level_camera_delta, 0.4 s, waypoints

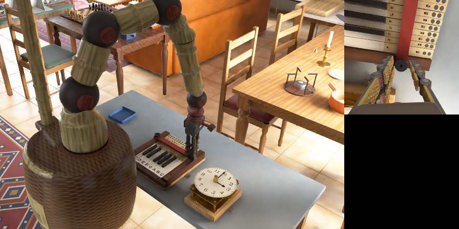R 113 1009 1251, 0 100 0, 52 0 86, 34. Base. Camera 1095, 1 54 84, 100 -2 0

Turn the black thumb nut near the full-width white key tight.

R500500500500423500466 B500500500
